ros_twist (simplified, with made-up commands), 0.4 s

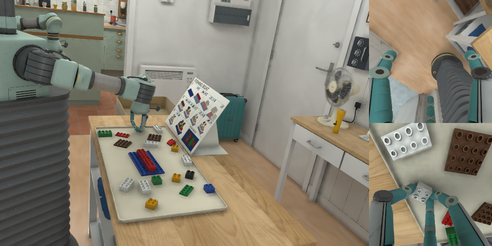R 566 -137 25, 0 0 -100, -96 -29 0, 18, tips 0 -41 146, 5 2 147, -5 2 147. L 417 409 229, 0 0 -100, 71 -71 0, 142, tips 0 82 147, 71 -41 147, -71 -41 147. Base. Camera -472 -1247 648, 73 58 -35, 65 -75 12

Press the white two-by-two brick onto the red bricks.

right_twist: {linear: {x: -0.008, y: -0.011, z: 0.037}, angular: {x: 0.00, y: 0.00, z: -0.01}}
right_gripper: {position: 0.036}
right_thumb: {thumb_x: 0.000, thumb_y: 0.009, thumb_z: -0.004}
right_index: {index_x: -0.007, index_y: -0.005, index_z: -0.012}
right_middle: {middle_x: 0.010, middle_y: -0.005, middle_z: -0.012}
left_twist: {linear: {x: 0.000, y: 0.000, z: 0.000}, angular: {x: 0.00, y: 0.00, z: 0.00}}
left_gripper: {position: 0.142}
left_thumb: {thumb_x: 0.000, thumb_y: 0.000, thumb_z: 0.000}
left_index: {index_x: 0.000, index_y: 0.000, index_z: 0.000}
left_middle: {middle_x: 0.000, middle_y: 0.000, middle_z: 0.000}
cmd_vel: {linear: {x: 0.000, y: 0.000}, angular: {z: 0.000}}
